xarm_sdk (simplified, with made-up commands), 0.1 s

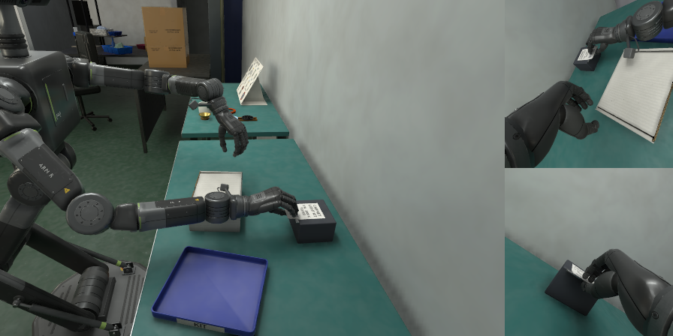R 730 -305 82, 76 0 -65, 65 0 76, 4, tips 15 38 125, 21 57 126, 4 57 125, -12 59 121, -28 58 110. L 590 -37 163, -2 2 -100, -69 72 2, 34, tips 15 -23 124, 21 -71 125, 4 -71 125, -13 -72 122, -28 -74 109. Base. Camera 464 -977 616, 19 86 -48, 98 -20 3
right.set_servo_cartesian([729.9, -305.0, 82.2, 130.6, -0.1, 90.0])
right.set_gripper_position(36)
right.move_thumb(15.1, 37.9, 124.8)
right.move_index(21.1, 56.9, 125.6)
right.move_middle(4.2, 57.1, 125.2)
right.move_ring(-12.5, 59.1, 121.3)
right.move_little(-27.5, 57.9, 109.7)
left.set_servo_cartesian([590.1, -36.7, 162.7, 178.6, 0.1, -136.4])
left.set_gripper_position(298)
left.move_thumb(15.1, -22.7, 124.2)
left.move_index(21.0, -71.5, 125.2)
left.move_middle(4.0, -71.4, 125.1)
left.move_ring(-12.7, -71.7, 121.7)
left.move_little(-27.6, -74.2, 109.3)
base.move(0.0, 0.0, 0.0)

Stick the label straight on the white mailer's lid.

right.set_servo_cartesian([729.7, -305.0, 82.2, 130.6, -0.1, 90.0])
right.set_gripper_position(0)
right.move_thumb(15.1, 42.9, 124.8)
right.move_index(21.0, 53.2, 125.5)
right.move_middle(4.2, 52.1, 125.2)
right.move_ring(-12.5, 55.1, 121.3)
right.move_little(-27.5, 52.9, 109.7)
left.set_servo_cartesian([590.1, -36.7, 162.6, 178.6, 0.1, -136.4])
left.set_gripper_position(300)
left.move_thumb(15.2, -22.5, 123.9)
left.move_index(21.0, -71.7, 125.1)
left.move_middle(4.0, -71.5, 125.2)
left.move_ring(-12.7, -72.4, 121.8)
left.move_little(-27.5, -74.1, 109.3)
